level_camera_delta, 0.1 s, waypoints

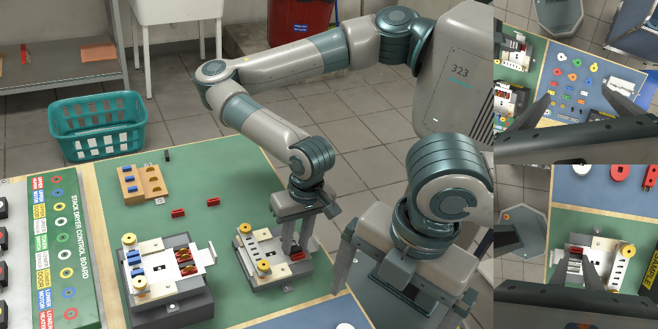R 151 802 642, 0 100 0, -93 0 -36, 31. L 214 551 327, 0 100 0, 74 0 -67, 128. Base. Camera 845, 4 66 75, 100 -5 0

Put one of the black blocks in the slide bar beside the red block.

R500504500499500499470 L500500501500500500500 B500501500
